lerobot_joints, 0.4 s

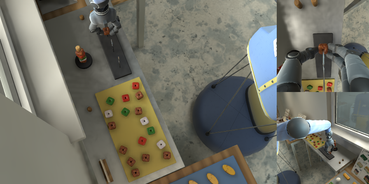R joints 116 45 -128 104 -68 13 -42, 761 -349 83, 0 -1 -100, -99 -13 0, 24, tips 0 -23 176, 15 24 178, -15 22 178. Torso joints 623. Base. Camera 717 325 1342, -4 -28 -96, -99 15 0
{"j1.pos": 116.1, "j2.pos": 45.2, "j3.pos": -127.6, "j4.pos": 103.9, "j5.pos": -68.3, "j6.pos": 12.6, "j7.pos": -42.4, "grip.pos": 16, "thumb_x.pos": 0.0, "thumb_y.pos": -23.5, "thumb_z.pos": 176.1, "index_x.pos": 15.2, "index_y.pos": 23.9, "index_z.pos": 178.0, "middle_x.pos": -15.2, "middle_y.pos": 21.5, "middle_z.pos": 177.8, "t1.pos": 622.9, "forward.pos": 0.0, "left.pos": 0.0, "turn_left.pos": 0.0}

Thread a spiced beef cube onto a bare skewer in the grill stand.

{"j1.pos": 112.8, "j2.pos": 45.3, "j3.pos": -127.8, "j4.pos": 103.5, "j5.pos": -66.0, "j6.pos": 9.7, "j7.pos": -42.4, "grip.pos": 6, "thumb_x.pos": 0.0, "thumb_y.pos": -17.6, "thumb_z.pos": 174.3, "index_x.pos": 15.2, "index_y.pos": 17.9, "index_z.pos": 176.1, "middle_x.pos": -15.2, "middle_y.pos": 17.3, "middle_z.pos": 176.6, "t1.pos": 623.2, "forward.pos": -0.2, "left.pos": 0.0, "turn_left.pos": 0.0}
